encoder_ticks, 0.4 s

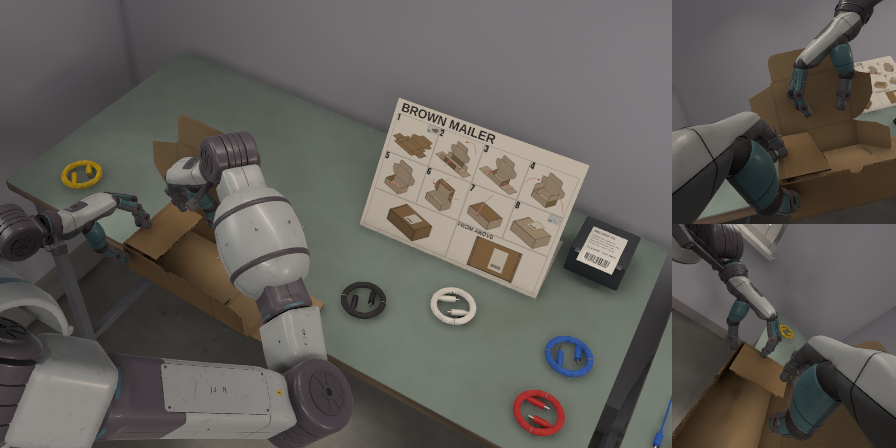R joints 64 32 -47 109 67 -76 -28, 645 0 959, 14 0 -99, 14 99 2, 54, tips 21 21 153, 30 96 155, 5 95 154. L joints 7 13 -9 133 8 -55 28, 563 117 882, 39 -35 -85, -92 -12 -37, 60, tips 22 -18 154, 30 -98 155, 6 -99 155. Torso joints 502. Base. Camera -149 -772 2053, 60 34 -72, 53 -85 3
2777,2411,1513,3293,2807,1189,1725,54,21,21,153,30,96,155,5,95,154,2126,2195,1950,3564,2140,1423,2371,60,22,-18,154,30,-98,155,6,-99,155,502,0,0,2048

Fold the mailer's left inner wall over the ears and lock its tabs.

2822,2289,1462,3233,2734,1179,1789,62,21,16,153,30,99,155,5,98,154,2129,2196,1949,3559,2143,1412,2372,46,22,-18,153,29,-86,153,6,-99,155,502,0,0,2048
